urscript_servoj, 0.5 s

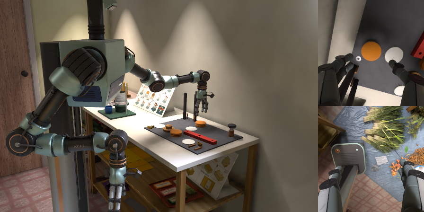R joints -45 6 140 1 -95 94, 185 -261 825, 0 -6 -100, 1 -100 6, 126, tips 0 -75 146, 12 74 147, -12 74 147. L joints 38 42 53 32 -98 36, 521 598 923, -1 0 -100, -50 -87 0, 82, tips 0 50 145, 12 -49 147, -12 -49 147. Torso joints 759. Base. Camera 403 -1095 1426, -9 96 -27, 100 9 1
servoj([-0.7800, 0.0995, 2.4423, 0.0104, -1.6600, 1.6322]) # right
rq_move(0) # right
set_thumb([0.000, -0.075, 0.146]) # right
set_index([0.012, 0.074, 0.147]) # right
set_middle([-0.012, 0.074, 0.147]) # right
servoj([0.6612, 0.7378, 0.9250, 0.5639, -1.7134, 0.6312]) # left
rq_move(88) # left
set_thumb([0.000, 0.050, 0.145]) # left
set_index([0.012, -0.049, 0.147]) # left
set_middle([-0.012, -0.049, 0.147]) # left
set_torso([0.759])
set_base([0.000, 0.000, 0.0000])

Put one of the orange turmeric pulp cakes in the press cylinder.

servoj([0.6536, 0.7077, 0.8662, 0.5451, -1.6397, 0.6255]) # left
rq_move(89) # left
set_index([0.012, -0.048, 0.147]) # left
